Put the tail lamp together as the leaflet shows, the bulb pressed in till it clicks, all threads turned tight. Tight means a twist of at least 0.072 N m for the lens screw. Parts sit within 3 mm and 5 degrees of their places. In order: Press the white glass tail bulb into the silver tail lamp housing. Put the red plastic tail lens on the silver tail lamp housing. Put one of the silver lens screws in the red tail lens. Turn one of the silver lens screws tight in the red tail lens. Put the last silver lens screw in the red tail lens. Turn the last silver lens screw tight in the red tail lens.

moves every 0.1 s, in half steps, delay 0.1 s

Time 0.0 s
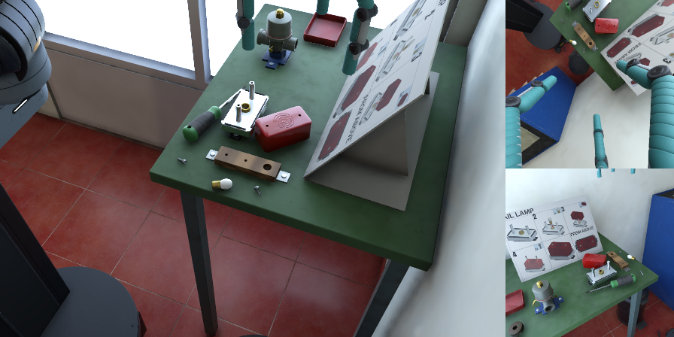C551 R519589374501600500534500594128e461524371

hold
R500504500
R500516500e500516500
R500532500e500534500
R500546500e500544500
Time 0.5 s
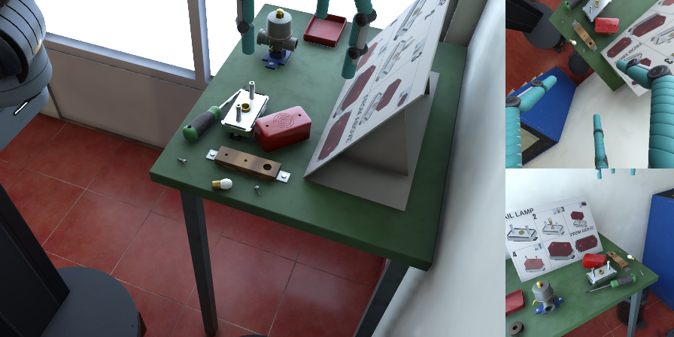C551 R519592374501600500534500594128e461525371

R500556500e498542501
R500550500e498540501
R500540500e500540500
R500536500e500540500
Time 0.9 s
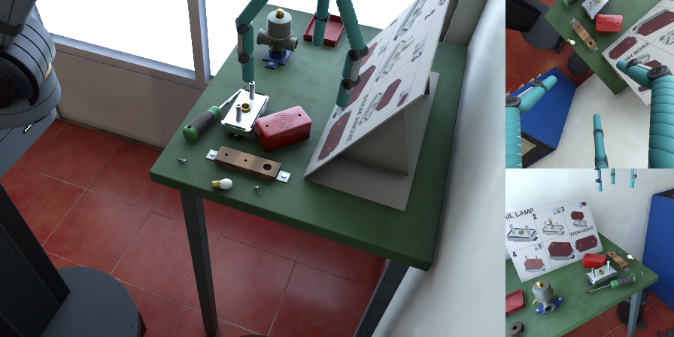C551 R519602374501600500534500594128e461534371

R500540500e500542500
R500544500e500542500
R500538500e500542500
R500526500e502542499
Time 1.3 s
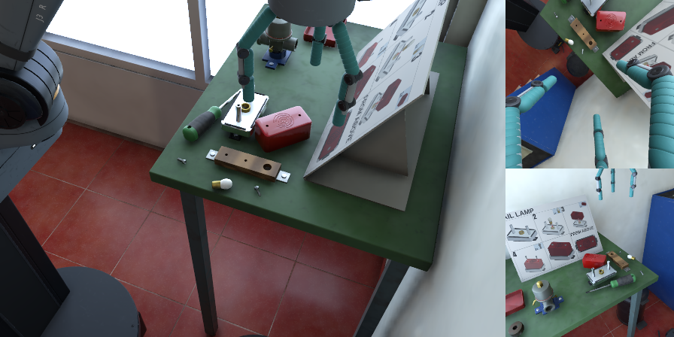C551 R519611374501600500534500594128e461543371

hold
R500502500
hold
hold
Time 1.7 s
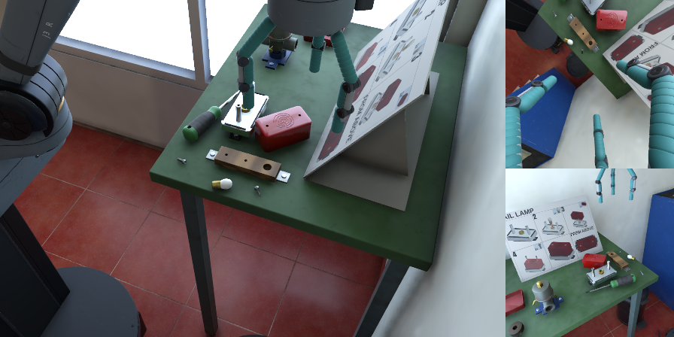C551 R519613374501600500534500594128e461548371

hold
R495510504500496500460
R489520505500490500460
R481534508500480500460
R476548509500474500460
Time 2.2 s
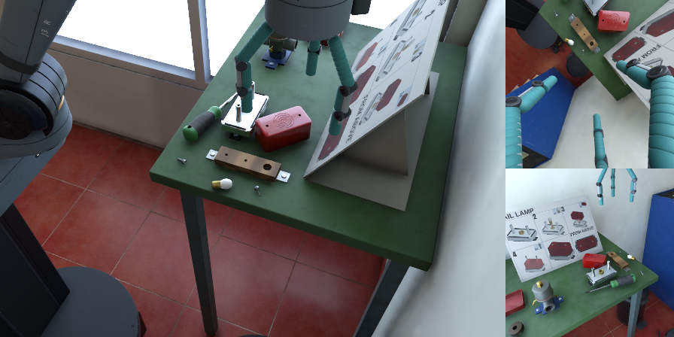C551 R518616374501600500531500595125e459547372

R471558513500470500460
R469560514500468500460
R467560514500466500460
R466562512500466500460
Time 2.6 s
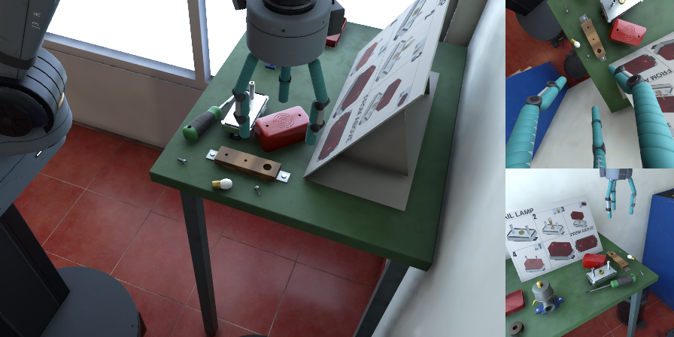C551 R512627377501600499509500600091e454545373

R469560514500466500460
R467562514501466502460
R467562514501466502465
R469562514500468500500
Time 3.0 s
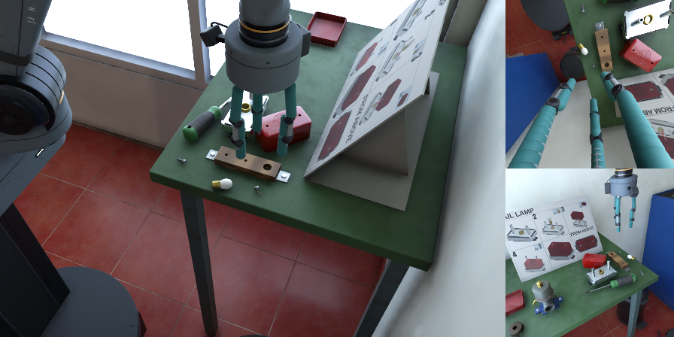C551 R504643380500600499480501598051e452544375

R469560514500468500500
R467560514500466500500
R468558512502468499500
R472554511502472499500
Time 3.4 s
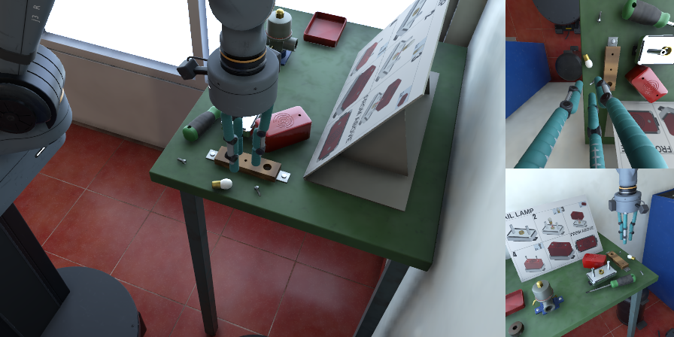C551 R497656383500600499456501590029e454545377

R479540506500478500500
R485526507500486500500
R493510504500494500500
R498502501
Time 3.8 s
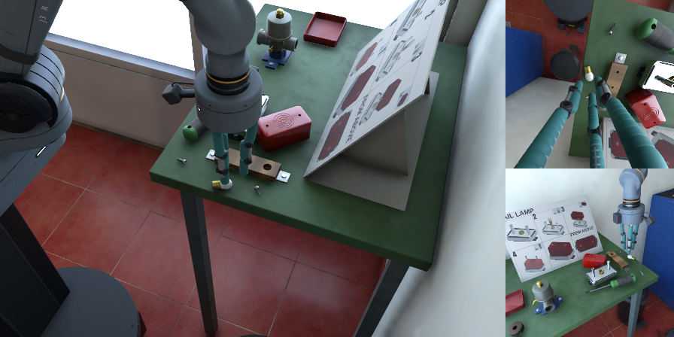C551 R493664385500600500444500583029e455546378

hold
hold
R500508500
R500516500
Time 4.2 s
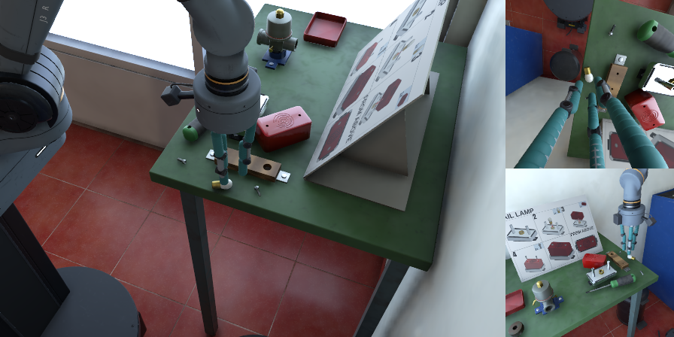C551 R493664385500600500444500583029e456546378

R502524499
R502530499
R502532499
R500526500
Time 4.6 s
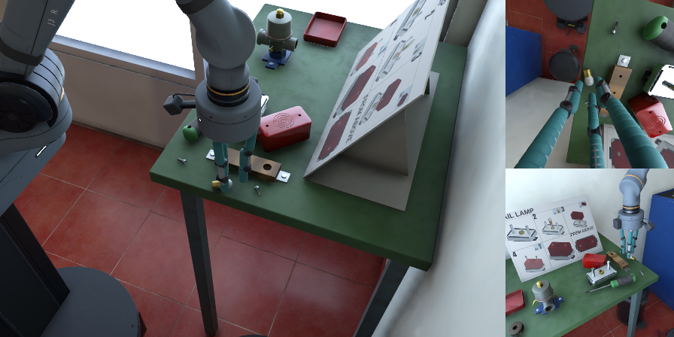C551 R493670385500600500444500583029e459548379

R500514500
R500506500
R500502500
hold
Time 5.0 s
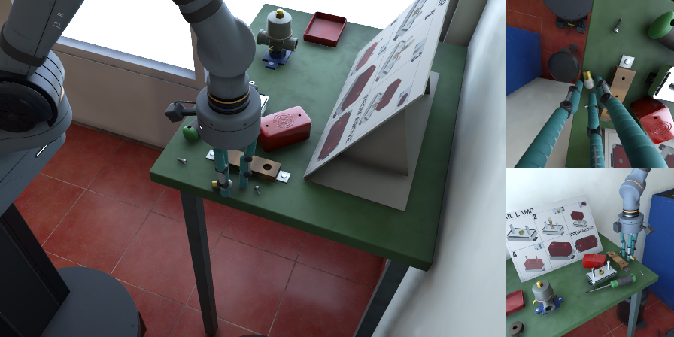C551 R493673385500600500444500583029e462550379

hold
R500500500500500500493
hold
hold
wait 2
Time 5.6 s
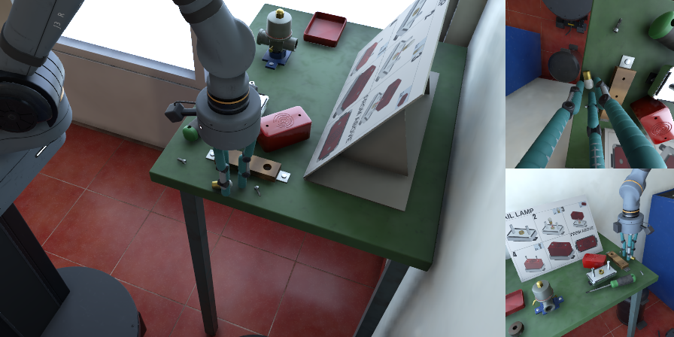C551 R493673385500600500444500583024e462550379

hold
R500496500498504501500
R500490500496514501500
R502488501490532503500
R504488501486552502500
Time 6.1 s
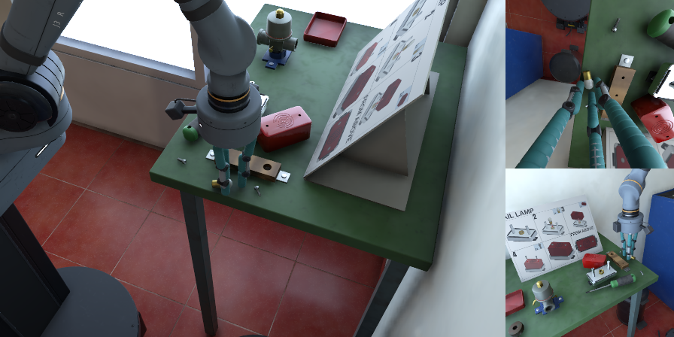C551 R493672385500600498447501585024e462550380

R504492501480568502500
R504494501475578499500
R506494500472582496500
R506494500470582492500
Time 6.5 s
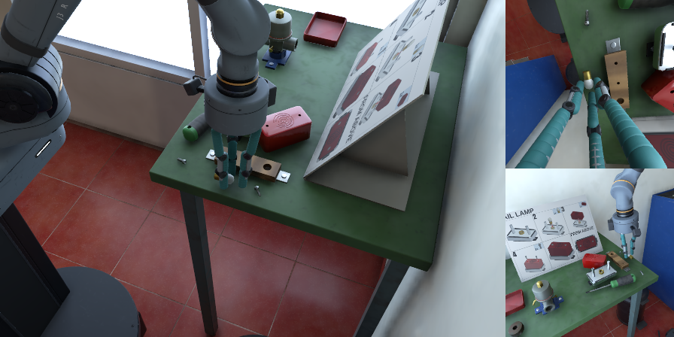C551 R494670385495599486492513599024e462551387

R504496501472580490500
R504496501469580486500
R506494500468578483500
R506494500466576479500
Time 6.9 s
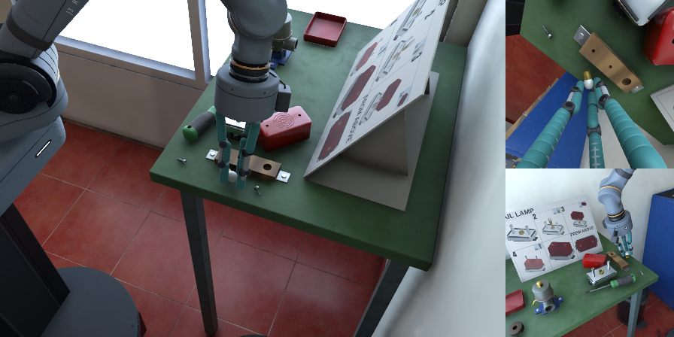C551 R496669385489595471551531581024e465556395

R504494499466574477500
R504496501465570475500
R504500501470556478500
R504506501478540482500
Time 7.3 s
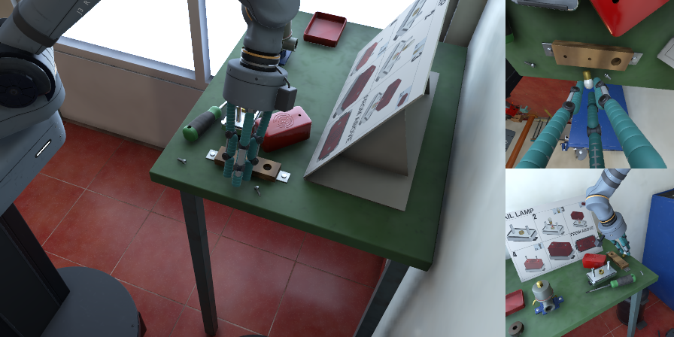C551 R497667385483587454591532527024e469564404

R502508499488522489500
R500508500494510495500
hold
hold
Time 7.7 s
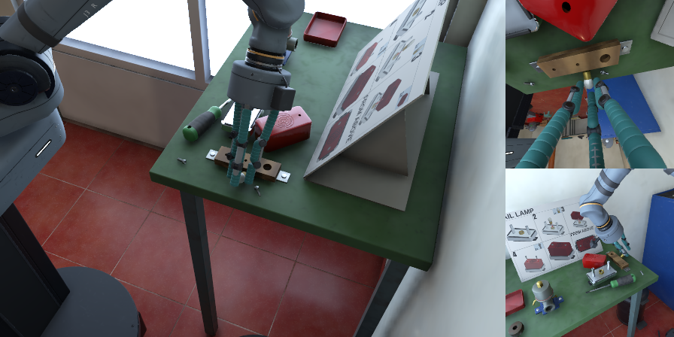C551 R497669385481585450596527510024e471567406

hold
hold
R502500501
R503498503502500499500
R502496508508500498500
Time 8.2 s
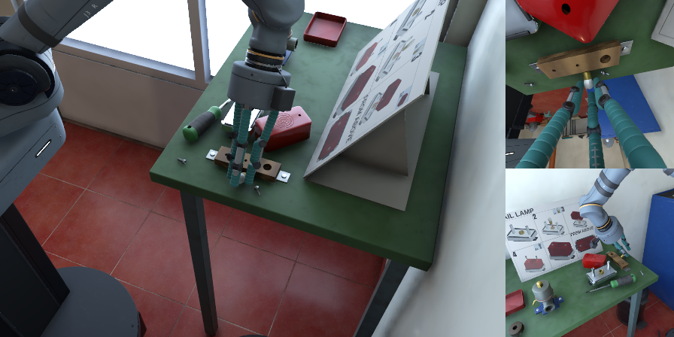C551 R498669385482585450596527510024e471567406

R503494510513502494500
R503494510522502491500
R505494509532500488500
R505496511540500486500
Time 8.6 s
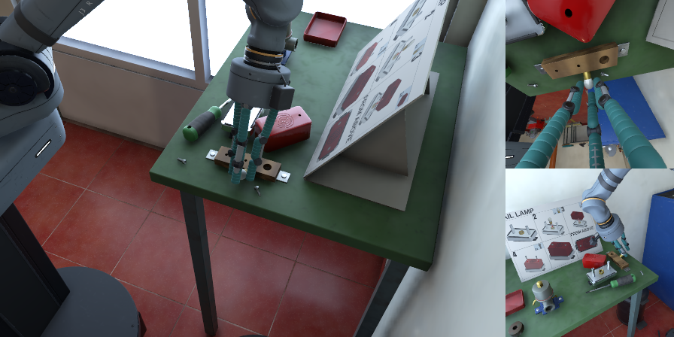C551 R498668386485590458597522512024e468563402

R506496513542500485500
R506496513540500486500
R505496509535502485500
R503496503526502490500
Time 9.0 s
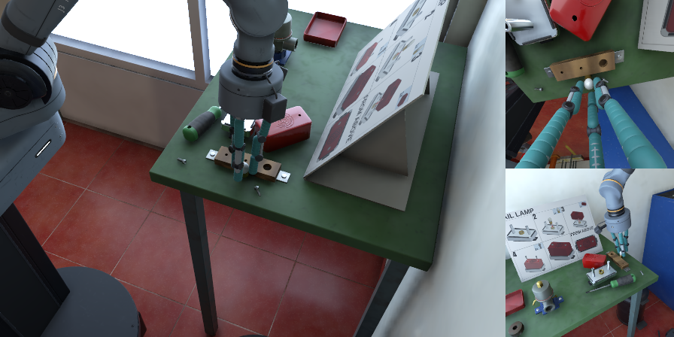C551 R499667389496599489598506517024e460552389

R500494500517500495500
R499482504508492498500
R499466511502484499500
R500444527500468500500e467484514
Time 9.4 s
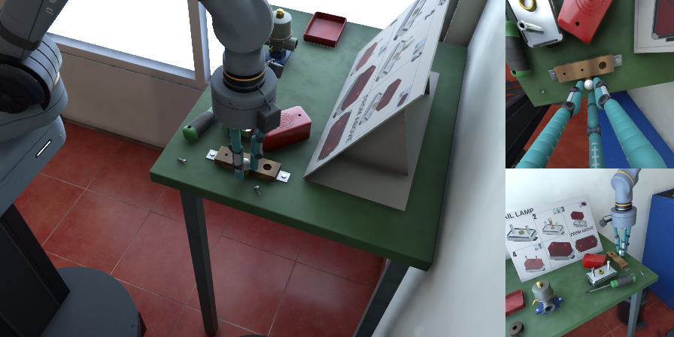C551 R499665389500600500598500519023e458550385

R503430543500450500500
R503430558499436498500
R505442565499426498500
R505464572498420499500
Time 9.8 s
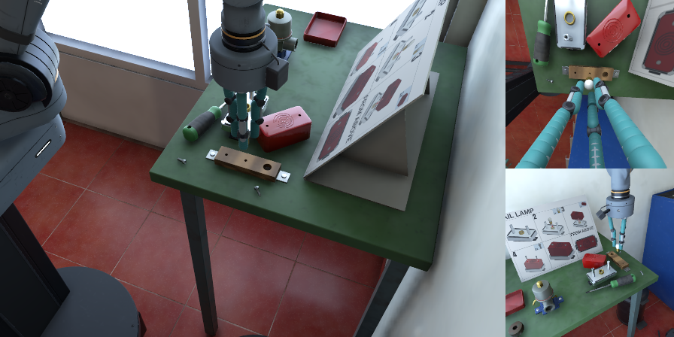C551 R499650399502600500583499556023e449545390

R506484575498416499500
R505498578498414499500
R504504576498414499500
R504516570498420499500
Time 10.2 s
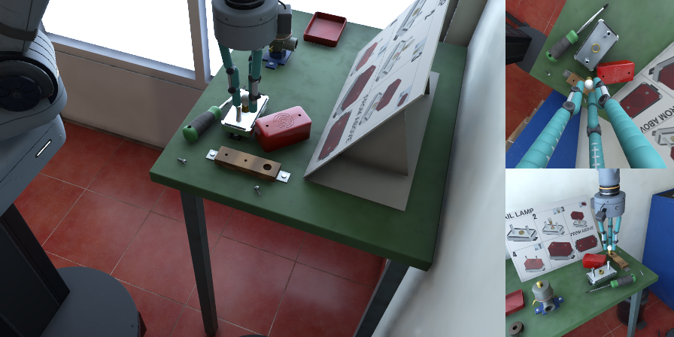C551 R500646414503600499541500591023e450546395

R504526563498430499500
R504528547498448501500
R503524530500468500500
R502514512502486499500
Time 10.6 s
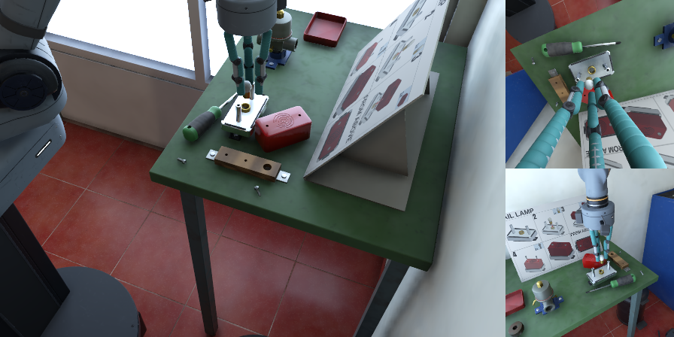C551 R501651427504600497490503599023e453550403

hold
hold
R500500500
hold
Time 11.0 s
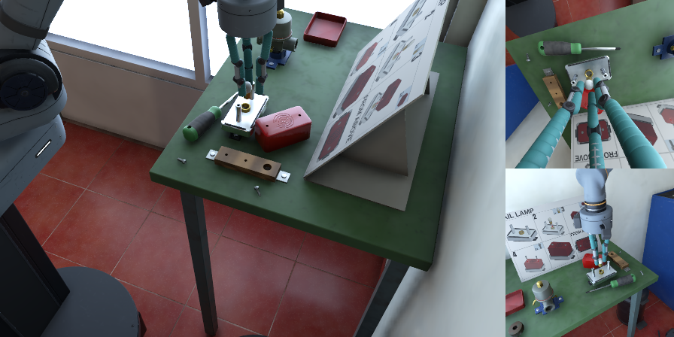C551 R501653429504600498484502599023e454551403

R498506501500500500500
R498510501
R496518501
R496522501499500502500
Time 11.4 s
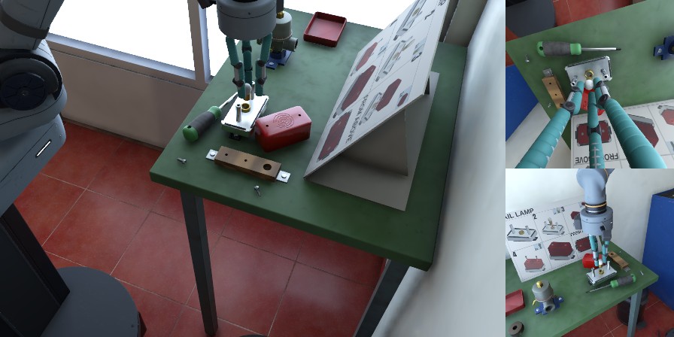C551 R501655429504600498484502599023e454551404

R496522501
R499516502
R498514501
R500510500
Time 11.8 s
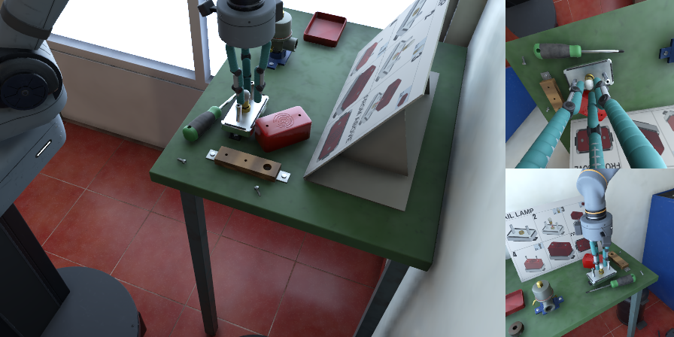C551 R500659429503600498484503599023e456553405

R502508499
R500506500
R500504500
hold
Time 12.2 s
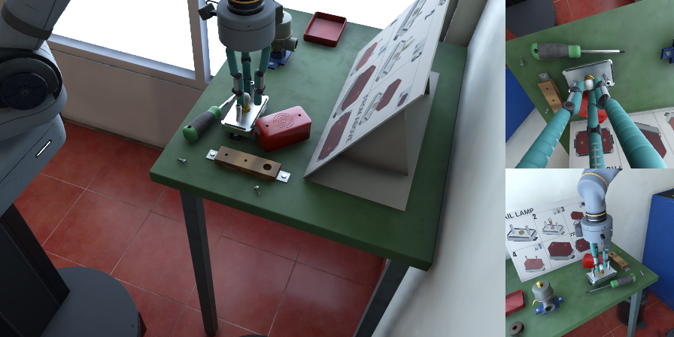C551 R500660429503600498484503599023e457553406

hold
R500502500500500500495
R500504500
R500506500
R500508500
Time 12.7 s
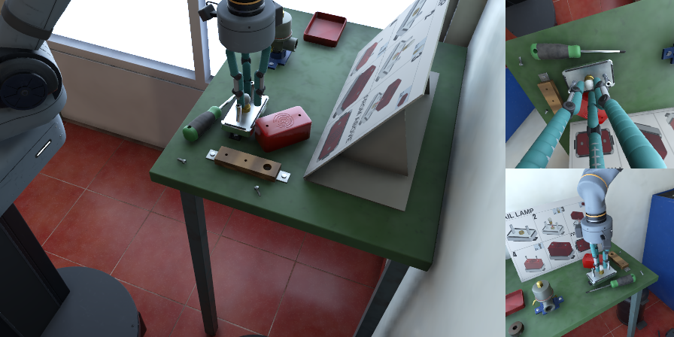C551 R500661429503600498484503599023e457554406

R500510500
R500514500
R500516500
R500518500
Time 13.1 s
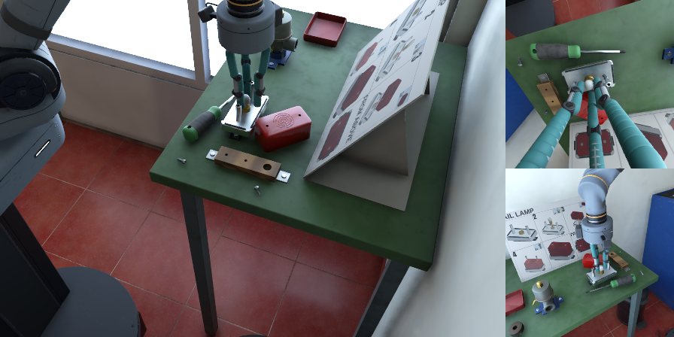C551 R500662429504600498484503599023e457554406

hold
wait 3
R502510499
R502506499
R502504499
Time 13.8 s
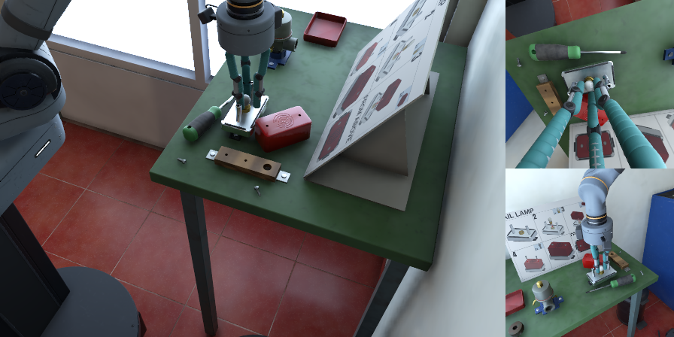C551 R500662429503600498484502599022e458554406

R502500499
R502498499
R502496499
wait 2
R500498500500500500510
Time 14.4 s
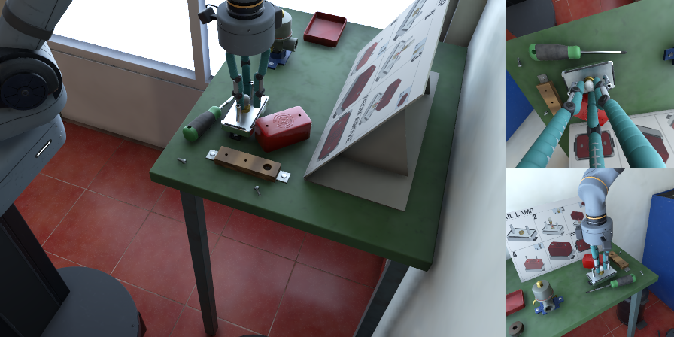C551 R500662429503600498484503599022e457554406

R500500500500500500508
hold
hold
hold
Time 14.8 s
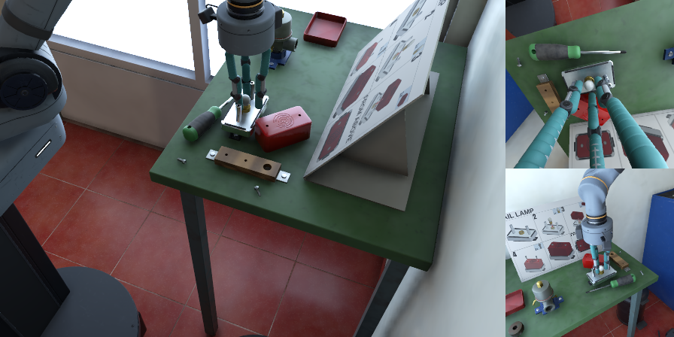C551 R500662429503600498484503599030e457554406

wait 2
R500494500
R500484500
R500468500500498500500
R500456500500496500500
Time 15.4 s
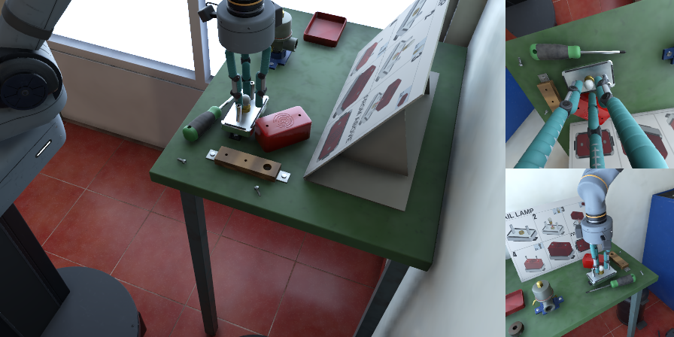C551 R500661429503600498484503599030e457553406

R505454496500484500500
R510460493499466502540
R517474488499446502540
R521490485499430502540
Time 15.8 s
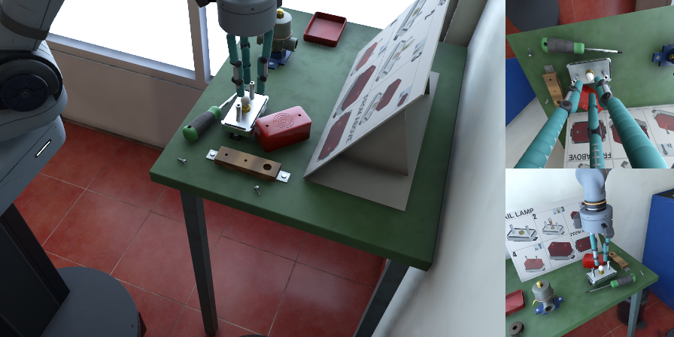C551 R501651428503600498471503596031e454551403

R522498483499422502540
R524500482499418504540
R524500482499416504536
R524500482501416502500
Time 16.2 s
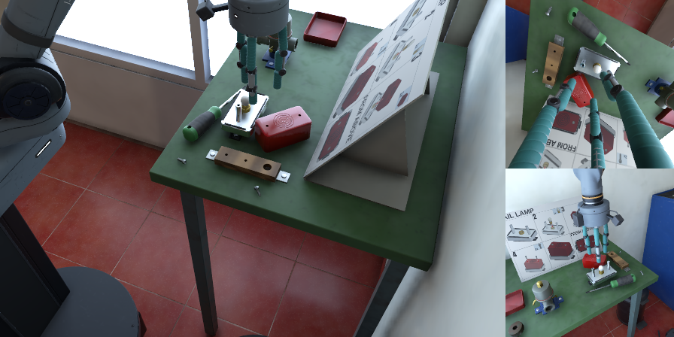C551 R506650425502600498424503565063e458552399

R523500485501416502500
R522502483501416502500
R524506482501416502500
R526510482501416502500
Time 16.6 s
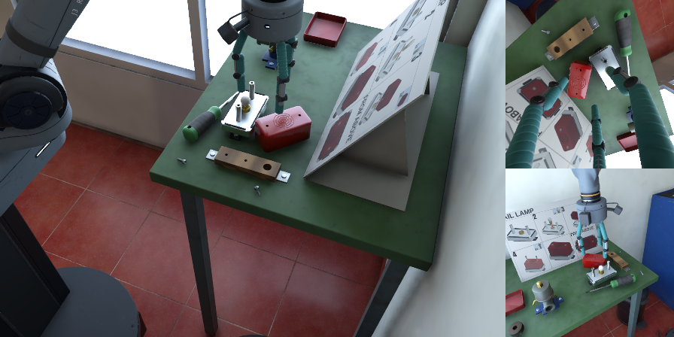C551 R510650421501600499400501508090e463554395

R524520482501418502500
R523530485500420500500
R521534485502422499500
R519534486502428501500
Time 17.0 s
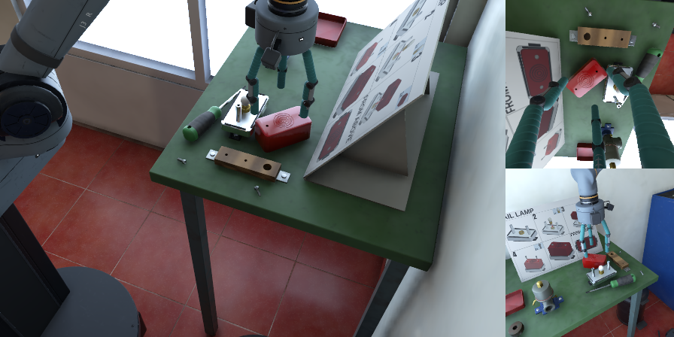C551 R516655417500600499418500442090e469559392

R515526487502446501500
R510516493500466500500
R506506498499484498500
hold
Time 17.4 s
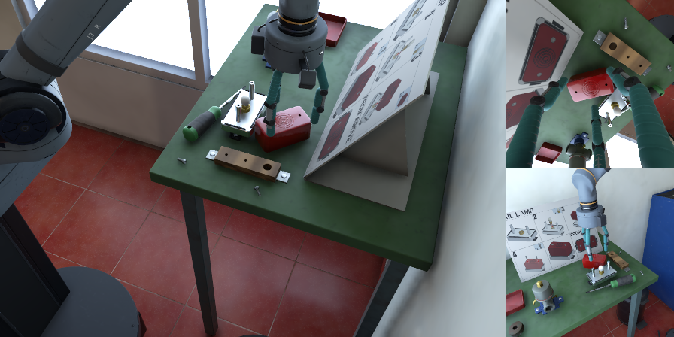C551 R519660415499600500443499418090e472562391

hold
R499500498
hold
R498506501
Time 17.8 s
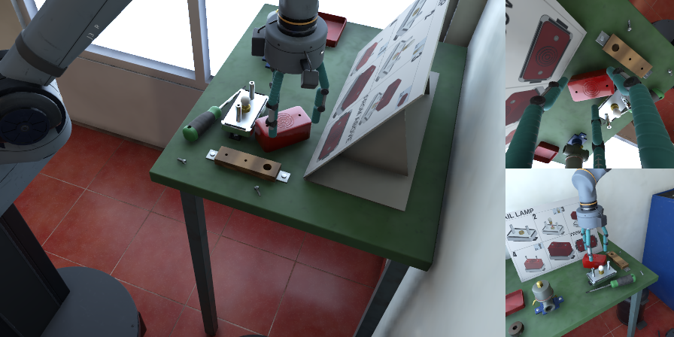C551 R519660415500600500444500417090e472561391

R498512501
R498522499500498500500
R499530498
R500532500
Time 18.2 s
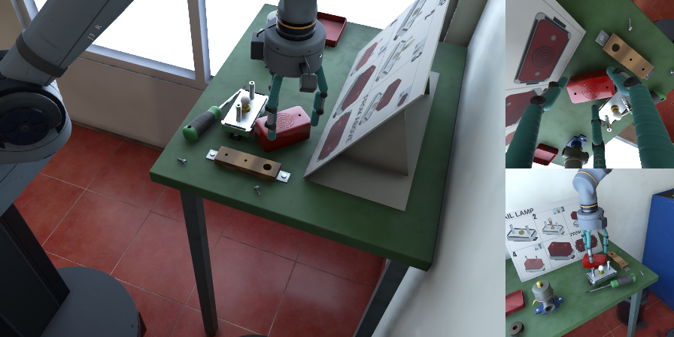C551 R519662415500600500444500417090e473562391

R500528500
R500516500
R500506500
hold
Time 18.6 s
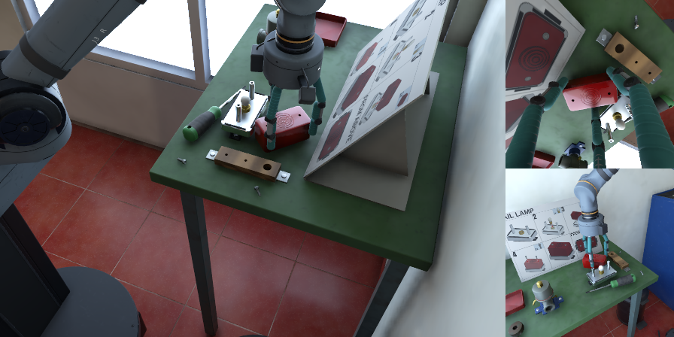C551 R519668415500600500445500417090e474565392

hold
R500500500500500500484
hold
hold
hold
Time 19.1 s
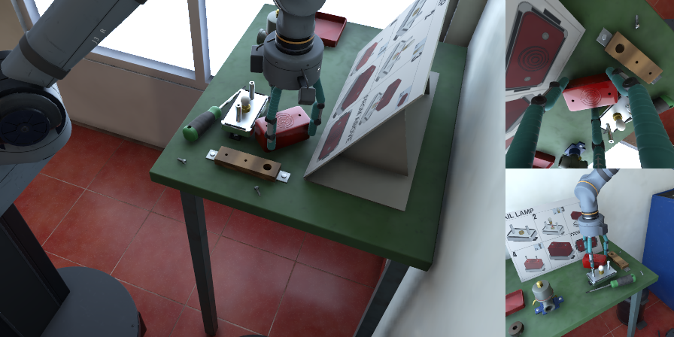C551 R519668415500600500445500417084e474565392

hold
hold
hold
hold
R500490500
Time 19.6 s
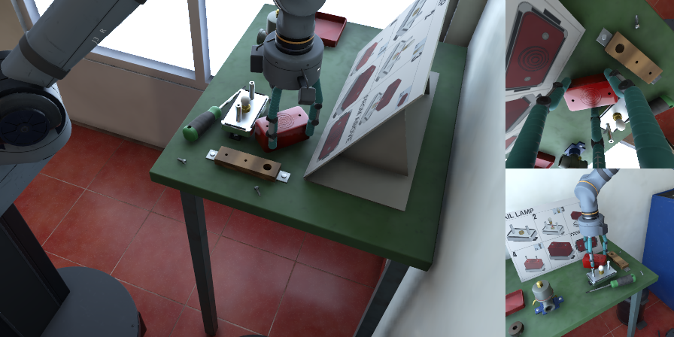C551 R519668415500600500445500417078e474565392

R500476500e492488502
R500448500e484478501
R501424502500502500500
R495418504500514500500
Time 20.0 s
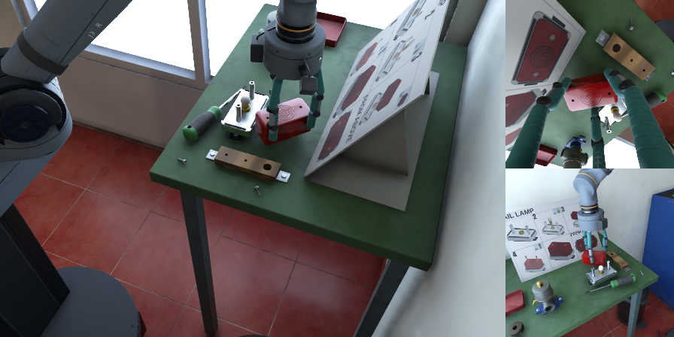C551 R519660415500600500444500417078e472562392

R490428507500532500500
R481456512500554500500
R474480518500572500500
R471494521499584498500
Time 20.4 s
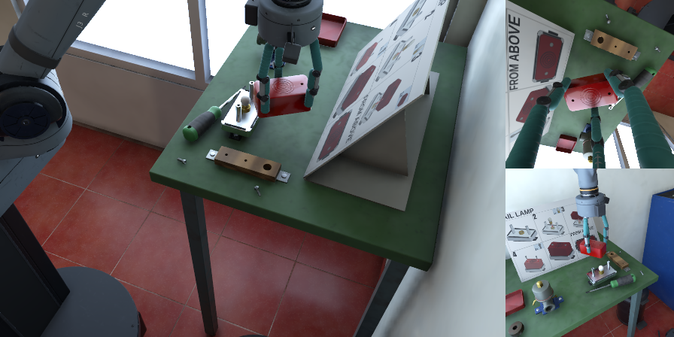C551 R515647418501600500417501444078e465555391

R471498521499588498500
R468500520501588498500
R468500520504588499500
R469498522504590499500
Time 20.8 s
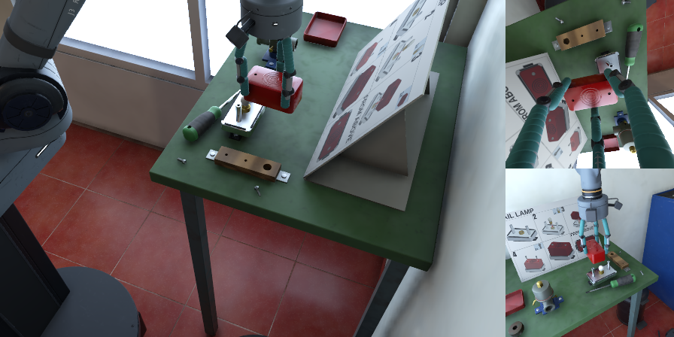C551 R509647421503600500400503499078e461552394

R468498520504590499500
R466500521503590497500
R468498520503590497500
R469498522504590499500
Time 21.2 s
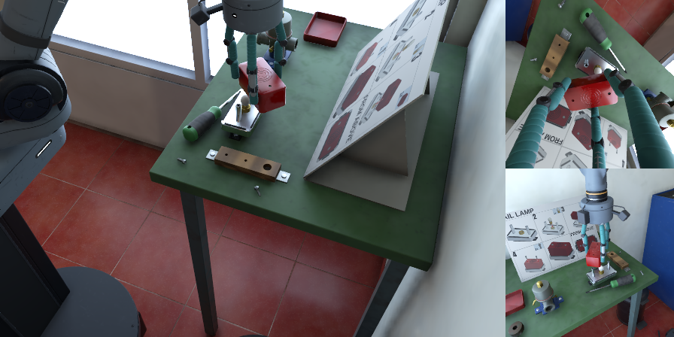C551 R502647426506600501421504561078e454549397

R471500521504586499500
R474506518504576499500e473492523
R479514513504560499500
R486526508504536499500
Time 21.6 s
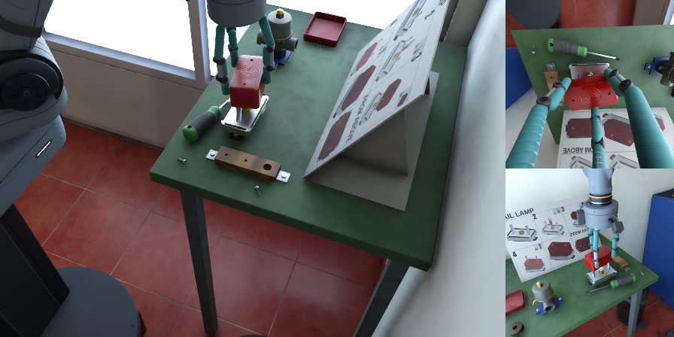C551 R497648430507600501470501595078e448547401

R495536504502516499500
R500538500500506500500
R500534500
R498526499
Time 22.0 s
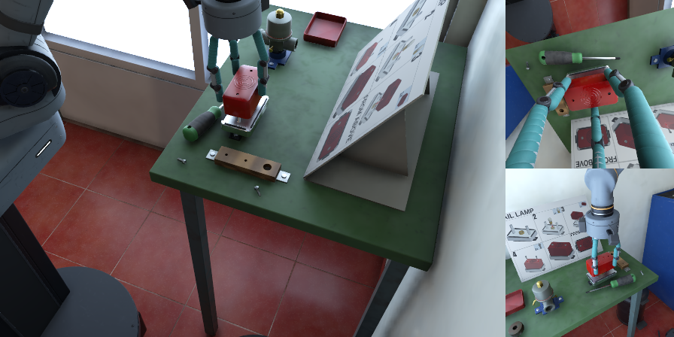C551 R495656431507600501482500598078e449548404

R500516500
R500508500
hold
hold
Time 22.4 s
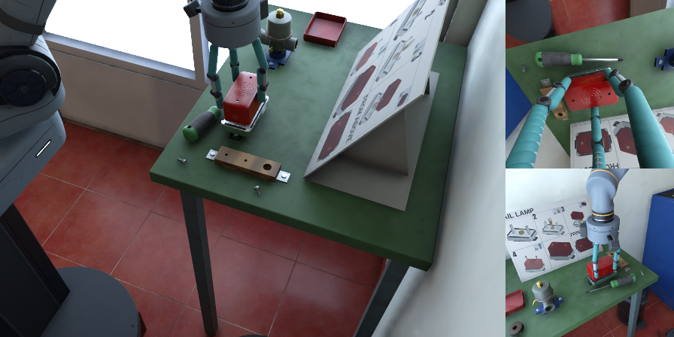C551 R495659431507600501482500598078e451550405

hold
R499502498
R502504499
R502506499500502500500
R502504499
